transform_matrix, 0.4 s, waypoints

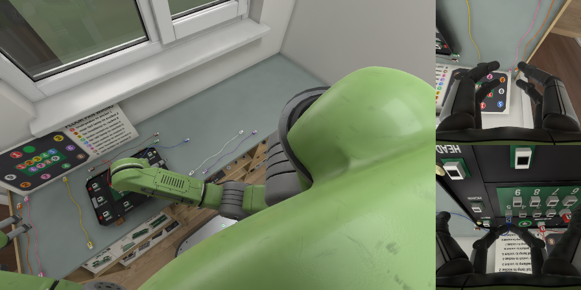R 479 54 60, 49 -1 -87, 1 100 0, 126, tips 19 -98 131, 18 103 128, -18 8 145, -18 -8 145. L 474 435 147, 49 8 -87, -17 98 0, 30, tips 18 23 147, 18 -23 146, -18 -23 147, -18 23 147. Base. Camera 84 -38 728, 39 -29 -87, -60 -80 0
right matrix: -0.873 0.010 0.487 0.479 0.008 1.000 -0.006 0.054 -0.487 -0.002 -0.873 0.060; gripper: 0.126; thumb: 0.019 -0.098 0.131; index: 0.018 0.103 0.128; middle: -0.018 0.008 0.145; ring: -0.018 -0.008 0.145
left matrix: -0.856 -0.173 0.487 0.474 -0.152 0.985 0.083 0.435 -0.494 -0.003 -0.869 0.147; gripper: 0.030; thumb: 0.018 0.023 0.147; index: 0.018 -0.023 0.146; middle: -0.018 -0.023 0.147; ring: -0.018 0.023 0.147
base: 0.000 0.000 0.000

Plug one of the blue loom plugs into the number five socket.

right matrix: -0.873 0.001 0.488 0.479 0.000 1.000 -0.003 0.055 -0.488 -0.002 -0.873 0.050; thumb: 0.018 -0.098 0.131; middle: -0.018 -0.008 0.137; ring: -0.018 0.008 0.137
left index: 0.018 -0.023 0.147
